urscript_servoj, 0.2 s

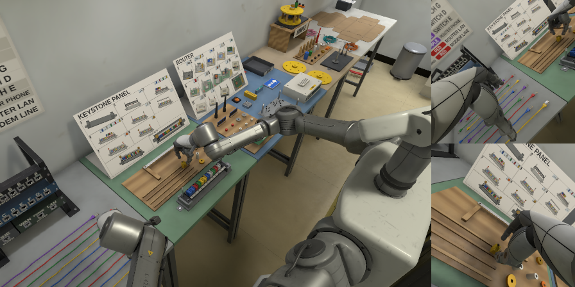R joints 61 28 -69 90 30 -76 76, 727 -21 60, 0 0 -100, 100 1 0, 18, tips 15 27 134, 16 75 136, 7 47 80, -11 44 71. L joints 49 97 -62 130 59 -44 51, 562 398 191, -1 0 -100, -98 20 0, 104, tips 9 10 133, 25 -112 135, 6 -113 135, -11 -113 131. Torso joints 765. Base. Camera 122 562 995, 43 -57 -71, -77 -64 5
servoj([1.0680, 0.4824, -1.2083, 1.5644, 0.5301, -1.3240, 1.3294]) # right
rq_move(211) # right
set_thumb([0.015, 0.027, 0.134]) # right
set_index([0.016, 0.075, 0.136]) # right
set_middle([0.007, 0.047, 0.080]) # right
set_ring([-0.011, 0.044, 0.071]) # right
servoj([0.8569, 1.6904, -1.0839, 2.2621, 1.0351, -0.7703, 0.8865]) # left
rq_move(0) # left
set_thumb([0.009, 0.010, 0.133]) # left
set_index([0.025, -0.112, 0.135]) # left
set_middle([0.006, -0.113, 0.135]) # left
set_ring([-0.011, -0.113, 0.131]) # left
set_torso([0.765])
set_base([0.000, 0.000, 0.0000])

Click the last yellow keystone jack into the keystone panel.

servoj([1.0631, 0.4798, -1.2110, 1.5584, 0.5242, -1.3174, 1.3304]) # right
rq_move(214) # right
set_thumb([0.015, 0.028, 0.134]) # right
set_index([0.016, 0.073, 0.136]) # right
set_ring([-0.011, 0.044, 0.070]) # right
set_base([0.000, 0.000, -0.0003])
